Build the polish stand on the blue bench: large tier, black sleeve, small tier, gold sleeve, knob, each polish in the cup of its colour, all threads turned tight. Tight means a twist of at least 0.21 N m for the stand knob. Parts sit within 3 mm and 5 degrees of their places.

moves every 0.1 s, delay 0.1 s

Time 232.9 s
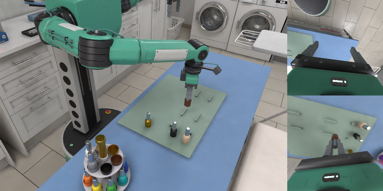C538 R547649432500600500480500402016e464575399 L546608585500600500552500585110e520587667

R462490458e461492476
R462490459e460494478
R461490458e459495480
R461490457e459498482
R462490458
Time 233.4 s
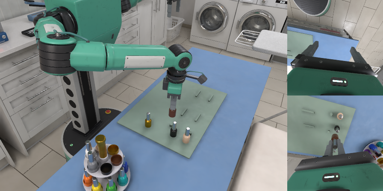C538 R527644410500600501480500402016e441572386 L546608585500600500552500585110e520587667

R463491459
R463490458
R462490459499499501500
R462490459
R462490459e462500495
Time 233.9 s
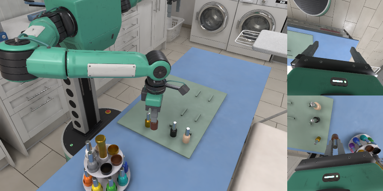C538 R508639389499600500481500402016e418573379 L546608585500600500552500585110e520587667

R463490458e464500497
R463490459e466503498
R462491459e468505499
R464490461500500500500e472504500
R468492465e476503501
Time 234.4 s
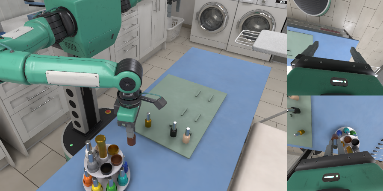C538 R489635367499600500481500402016e398574377 L546608584500600500552500585110e520587667

R475493472
R483495482
R492497492
R497498498
hold
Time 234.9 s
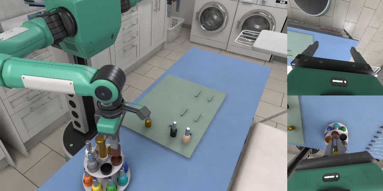C538 R479632356499600500481500402016e389575378 L546608584500600500552500585110e520587667

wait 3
R500499502
hold
hold
R499499501
hold
R499500501
R498506501
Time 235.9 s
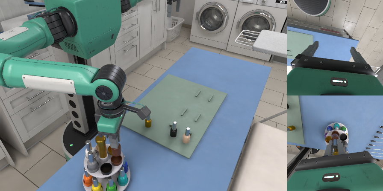C538 R480632356499600500481500402016e389575378 L546608584500600500552500585110e520587667

R497512501
R497515501
R498514501
R498513501
R499510500
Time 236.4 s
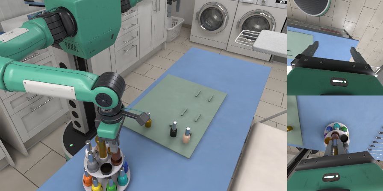C538 R479638357499600500481500402016e388577377 L546608584500600500552500585110e520587667

R499508500
R499507501
hold
hold
R500500501500500500511
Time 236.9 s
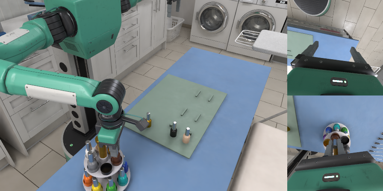C538 R479643357499600500481500402016e388579377 L546608584500600500552500585110e520587667

hold
R499500500
hold
R499497500
R501489501
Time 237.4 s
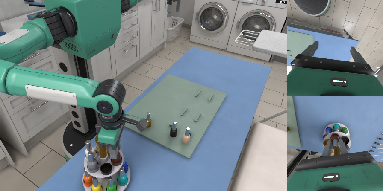C538 R479643357499600500481500402027e388579377 L546608584500600500552500585110e520587667

R505479500500500499504
R515468500500501498500
R526466501499502497500e522485500
R539478510499504495500e528487500
R548495522498506492500e530492500
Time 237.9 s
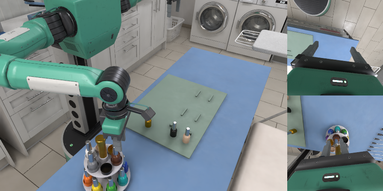C538 R485632356502600500480500402031e393575377 L546608584500600500552500585110e520587667

R548511530498506492500
R544517534498506492500
R541520536498506492500
R542521537498506492500
R542522537497505492500
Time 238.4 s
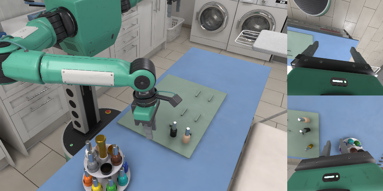C538 R509636371515599495469500405031e408574377 L546608584500600500552500585110e520587667

R542522536497505492500e536503505
R541521536497505492500
R540520536497505493500
R539520534498505493500
R537519532498505493500
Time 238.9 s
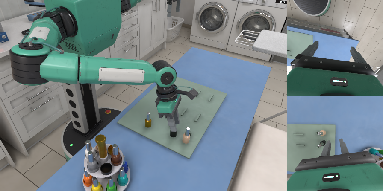C538 R531648390526596488460500408031e427576380 L546608585500600500552500585110e520587667

R527514524498504495500
R517508516498503496500e521502508
R508503508
hold
hold
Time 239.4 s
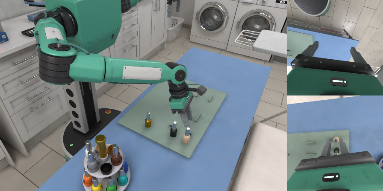C538 R545655401533593483454500411031e440579384 L546608585500600500552500585110e520587667

hold
hold
hold
R498499499
hold
hold
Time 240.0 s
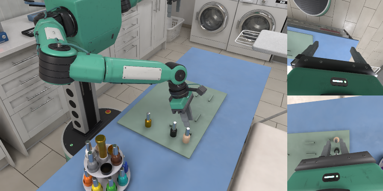C538 R545655401533593483455500411031e440579384 L546608585500600500552500585110e520587667

hold
R499507499
R499517499
R499526499
R499529499
R499526500
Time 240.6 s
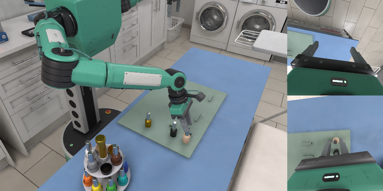C538 R545663401533593483455500411031e441582384 L546608585500600500552500585110e520587667

R499519501
R499510501
hold
hold
R498499499500500500470
hold
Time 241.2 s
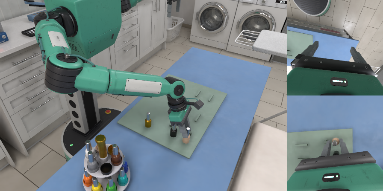C538 R545670401533593483455500411031e442587385 L546608585500600500552500585110e520587667

hold
hold
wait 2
R499489500
R499477500e499488500
R497462499500504500500e497478500
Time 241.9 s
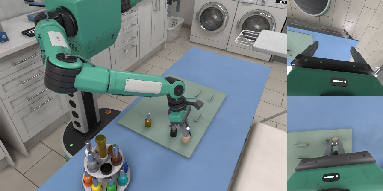C538 R545669401533593483455500411016e442586385 L546608585500600500552500585110e520587667

R493453498500508500500
R482450494500512500500
R469455488500514500500
R457468482500515500500
R449479480500514500500
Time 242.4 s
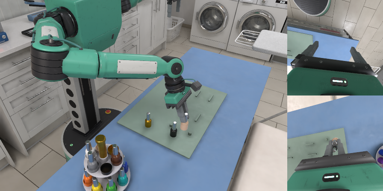C538 R538647398530593478441500419016e434574383 L546608585500600500552500585110e520587667

R445488479500513501500e455494490
R444491478500513501500
R444492478501513501500
R443493478501512500500
R442492478500512500500
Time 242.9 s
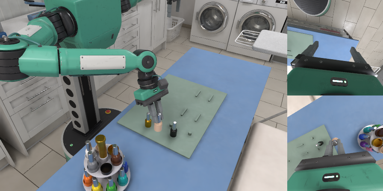C538 R511639387524593472424500436016e409572378 L546608585500600500552500585110e520587667

R443492478500513501500
R444492479500513501500e449507504
R444493479500513500500e448510507
R446493480500512500500e451513509
R450494481500511501500
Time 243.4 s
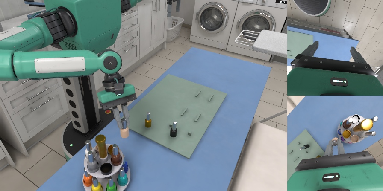C538 R482635376517593467411501455016e380577379 L546608584500600500552500585110e520587667

R461494485500508501500
R474496490500506501500
R487498496
hold
hold
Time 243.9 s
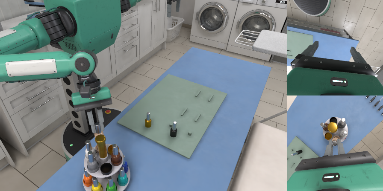C538 R464632369512593465406500467016e365582383 L546608584500600500552500585110e520587667

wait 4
R499499501
hold
hold
R500506499
R500512498
R500515498
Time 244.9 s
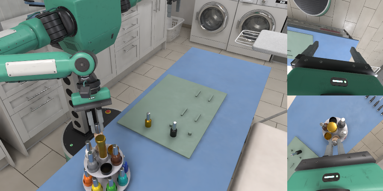C538 R464633369512593465406500467016e365583383 L546608584500600500552500585110e520587667

R500515499500500499500
R500513500
R499510501
R499508501
R499507501
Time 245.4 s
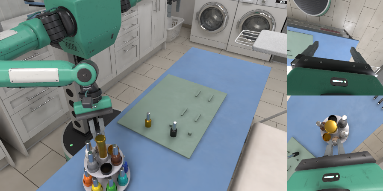C538 R465641369512593465406500467016e365584383 L546608584500600500552500585110e520587667

hold
hold
R499501500500500500511
hold
hold
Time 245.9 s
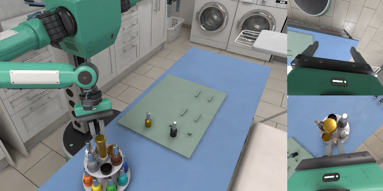C538 R465643369512593465406500467027e365584383 L546608585500600500552500585110e520587667

hold
R499497501
R499490502
R498483505500500500504
R496476512
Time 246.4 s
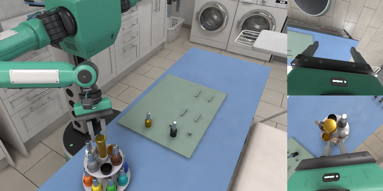C538 R465641369512593465406500467027e365584383 L546608584500600500552500585110e520587667

R496475522
R504487533
R514503541500501500500e525487492
R525514542
R531516539
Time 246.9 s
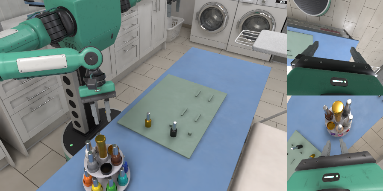C538 R468636384512593465405500467031e369581382 L546608585500600500552500585110e520587667

R533517538
R534517537e559488493
R534516535e561490497
R535516535500501500500e561493499
R535517536e563498503
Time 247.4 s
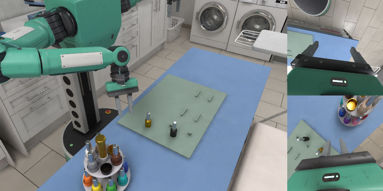C538 R486645403511593465405500468031e397574377 L546608584500600500552500585110e521587667

R534517535e561502507
R532516534e556504509
R529514530e548504510
R521510523e535503509
R513506515500500499500
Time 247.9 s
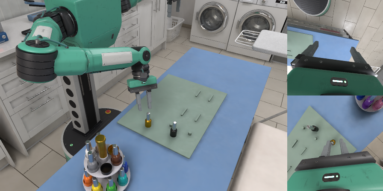C538 R503653420511593465405499469031e428575380 L546608585500600500552500585110e520587667

R506502507
R501500502
hold
hold
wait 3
R498500499
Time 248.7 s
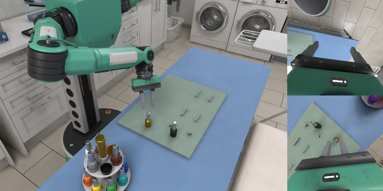C538 R506655423511593464405500469031e434576382 L546608585500600500552500585110e520587667

hold
R499499499
hold
hold
R499508500
R499517500
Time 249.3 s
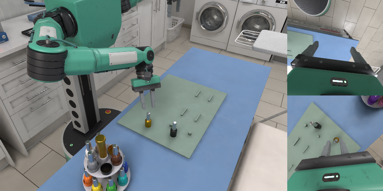C538 R506655423512593464405500469031e434576382 L546608585500600500552500585110e520587667

R498526500
R499529500
R499526500e506513501
R499519499e506508502
R499509500
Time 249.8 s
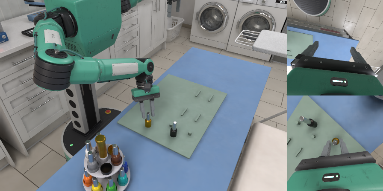C538 R506668423511593464405500469031e437582383 L546608585500600500552500585110e520587667

hold
hold
R499499499500500500470
hold
hold
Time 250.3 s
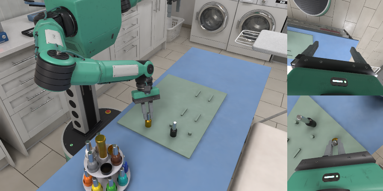C538 R506670423511593464405500469016e437583383 L546608585500600500552500585110e520587667

hold
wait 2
R498490500
R497481498500501500500
R492473487500504500500
R486470474500508500500
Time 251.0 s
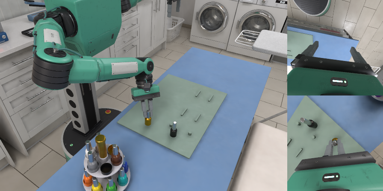C538 R505665422511593464405500470016e436582382 L546608585500600500552500585110e520587667

R481469463500511500500e464486491
R478470457500513500500e461486492
R477472455500514500500e460491493
R477472455500514500500e462493495
R477473456500513500500e464494497
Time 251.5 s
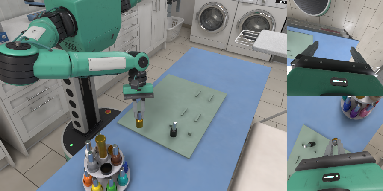C538 R495650402503593463400500491016e417575378 L546608585500600500552500585110e520587667

R477472456500513500500e464494498
R476473456500513500500e469497500
R476474456499514500500e470498500
R475478458499513500500e474500501
R475483462499512500500e476502501
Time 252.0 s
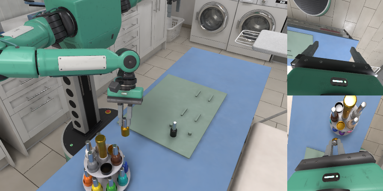C538 R483636378494593463401500515016e398573377 L546608585500600500552500585110e520587667

R479490471500509500500e482503501
R485495481500506500500e489502501
R492498491
hold
hold
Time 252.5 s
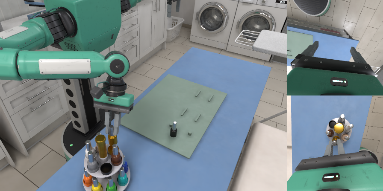C538 R476633367490593464404500527016e389574378 L546608584500600500552500585110e520587667

hold
hold
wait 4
R499505500
R498512500
R498515499
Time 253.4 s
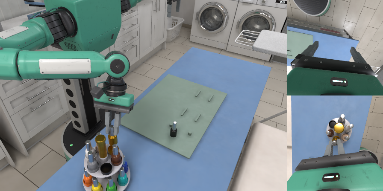C538 R476633367490593464404500527016e389574378 L546608585500600500552500585110e521587667

R498515499
R498512500
R499510501
R499508501
R499506500
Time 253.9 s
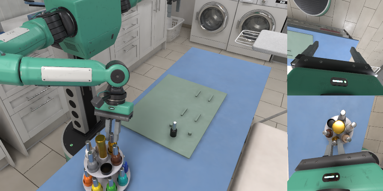C538 R475641367490593464404500527016e389577377 L546608584500600500552500585110e521587667

R499503500
hold
R499500501
hold
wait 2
R499500500500501500511
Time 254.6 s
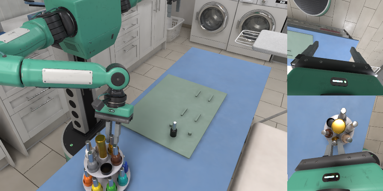C538 R475643367490593464404500527016e389577377 L546608585500600500552500585110e521587667

hold
hold
hold
R500494502
R501485503
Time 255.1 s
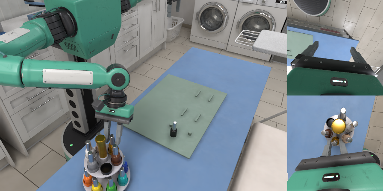C538 R475643367490593464404500527027e389577377 L546608584500600500552500585110e521587667

R505474507501498500504
R511466514504496499500e508486501
R520471522508494498500
R530484528512491498500
R536501530515488498500
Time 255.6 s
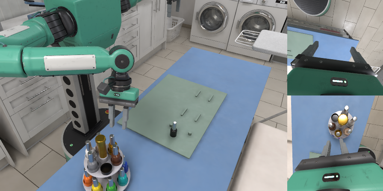C538 R482630374494596471402500521031e392573378 L546608585500600500552500585110e520587667

R538512530516488498500
R539518529516488498500
R540521529516488499500e539506501
R541523529516488500500e543507503
R541522528515488500500e544510505
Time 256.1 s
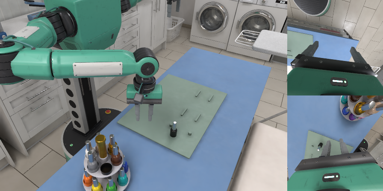C538 R503638389499600499400499499031e409574377 L546608584500600500552500585110e520587667

R540522528515488500500
R540523529516488501500
R538522527515489502500
R536521526514489503500
R530517522512491503500
